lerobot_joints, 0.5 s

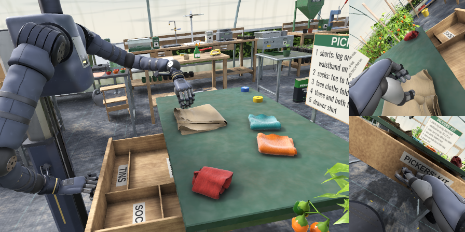R joints -26 38 -81 84 -96 -69 140, 57 -144 680, 35 21 -91, 93 7 37, 0, tips 64 96 80, 24 85 108, 5 84 111, -13 79 106, -33 106 101. L joints 49 43 -65 93 97 -50 -51, 513 94 929, 3 -21 -98, -17 96 -21, 27, tips 15 -26 124, 21 -67 125, 4 -68 125, -13 -68 122, -28 -70 109. Torso joints 785. Base. Camera 355 -960 1317, 10 92 -38, 99 -14 -9
{"right_j1.pos": -26.3, "right_j2.pos": 38.3, "right_j3.pos": -81.4, "right_j4.pos": 84.4, "right_j5.pos": -96.2, "right_j6.pos": -69.3, "right_j7.pos": 139.8, "right_grip.pos": 0, "right_thumb_x.pos": 64.4, "right_thumb_y.pos": 95.7, "right_thumb_z.pos": 80.0, "right_index_x.pos": 23.6, "right_index_y.pos": 84.7, "right_index_z.pos": 107.9, "right_middle_x.pos": 4.8, "right_middle_y.pos": 83.9, "right_middle_z.pos": 111.0, "right_ring_x.pos": -12.9, "right_ring_y.pos": 78.9, "right_ring_z.pos": 106.1, "right_little_x.pos": -32.5, "right_little_y.pos": 105.9, "right_little_z.pos": 101.1, "left_j1.pos": 49.1, "left_j2.pos": 43.3, "left_j3.pos": -64.6, "left_j4.pos": 92.9, "left_j5.pos": 97.1, "left_j6.pos": -49.8, "left_j7.pos": -50.6, "left_grip.pos": 28, "left_thumb_x.pos": 15.4, "left_thumb_y.pos": -26.0, "left_thumb_z.pos": 124.4, "left_index_x.pos": 20.8, "left_index_y.pos": -67.3, "left_index_z.pos": 125.2, "left_middle_x.pos": 3.8, "left_middle_y.pos": -67.8, "left_middle_z.pos": 125.3, "left_ring_x.pos": -12.8, "left_ring_y.pos": -67.8, "left_ring_z.pos": 122.0, "left_little_x.pos": -27.9, "left_little_y.pos": -69.7, "left_little_z.pos": 108.9, "t1.pos": 784.9, "forward.pos": 0.0, "left.pos": 0.0, "turn_left.pos": 0.0}

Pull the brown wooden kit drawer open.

{"right_j1.pos": -28.8, "right_j2.pos": 39.0, "right_j3.pos": -83.8, "right_j4.pos": 82.6, "right_j5.pos": -99.2, "right_j6.pos": -71.3, "right_j7.pos": 143.8, "right_grip.pos": 0, "right_thumb_x.pos": 64.6, "right_thumb_y.pos": 96.1, "right_thumb_z.pos": 79.9, "right_index_x.pos": 22.6, "right_index_y.pos": 80.4, "right_index_z.pos": 104.6, "right_middle_x.pos": 4.8, "right_middle_y.pos": 83.6, "right_middle_z.pos": 110.8, "right_ring_x.pos": -13.0, "right_ring_y.pos": 78.6, "right_ring_z.pos": 106.2, "right_little_x.pos": -33.9, "right_little_y.pos": 107.7, "right_little_z.pos": 99.7, "left_j1.pos": 49.0, "left_j2.pos": 43.4, "left_j3.pos": -64.6, "left_j4.pos": 93.2, "left_j5.pos": 96.9, "left_j6.pos": -49.6, "left_j7.pos": -50.4, "left_grip.pos": 27, "left_thumb_x.pos": 15.3, "left_thumb_y.pos": -26.1, "left_thumb_z.pos": 124.4, "left_index_x.pos": 20.9, "left_index_y.pos": -68.1, "left_index_z.pos": 125.3, "left_middle_x.pos": 3.7, "left_middle_y.pos": -68.1, "left_middle_z.pos": 125.6, "left_ring_x.pos": -12.8, "left_ring_y.pos": -67.9, "left_ring_z.pos": 121.9, "left_little_x.pos": -27.9, "left_little_y.pos": -69.8, "left_little_z.pos": 108.9, "t1.pos": 785.4, "forward.pos": 0.1, "left.pos": 0.0, "turn_left.pos": 0.0}
